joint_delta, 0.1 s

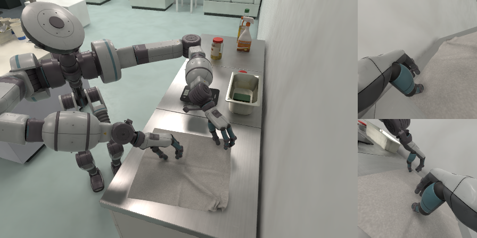R joints 142 16 -111 100 67 -19 42, 726 268 29, 13 31 -94, 40 85 34, 33, tips 21 33 153, 30 86 155, 6 86 155. L joints -31 97 62 113 40 -45 64, 779 508 31, 37 6 -93, -91 -17 -37, 35, tips 22 -31 153, 30 -86 154, 6 -86 155. Torso joints 279. Camera 1319 -7 805, -67 36 -66, 47 88 0

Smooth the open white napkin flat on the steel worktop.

R492500503498487500505506t501494501i500501500m500500500 L504494496482512517480503t499503501i500499500m500500500
